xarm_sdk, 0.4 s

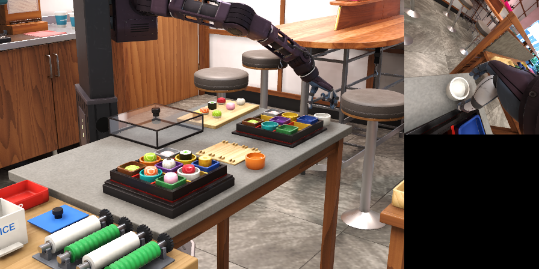R 616 -382 71, 0 0 -100, 96 -29 0, 65, tips 13 0 104, 20 78 106, 6 78 105, -9 34 56, -18 33 50. Base. Camera -461 -1998 607, 34 88 -32, 93 -36 -1
arm.set_servo_cartesian([615.8, -382.3, 70.8, -179.8, -0.1, 73.1])
arm.set_gripper_position(690)
arm.move_thumb(12.6, 0.0, 104.3)
arm.move_index(20.4, 78.0, 105.5)
arm.move_middle(5.6, 78.1, 105.4)
arm.move_ring(-8.6, 34.0, 55.5)
arm.move_little(-17.7, 33.2, 49.6)
base.move(0.0, 0.0, 0.0)

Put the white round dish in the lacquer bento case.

arm.set_servo_cartesian([625.5, -377.6, 60.8, -179.7, -0.1, 67.2])
arm.set_gripper_position(693)
arm.move_thumb(12.8, -0.4, 104.3)
arm.move_index(20.3, 78.3, 105.5)
arm.move_middle(5.6, 78.4, 105.4)
arm.move_ring(-8.6, 34.0, 55.6)
arm.move_little(-18.1, 33.3, 49.0)
base.move(0.0, 0.1, 0.0)
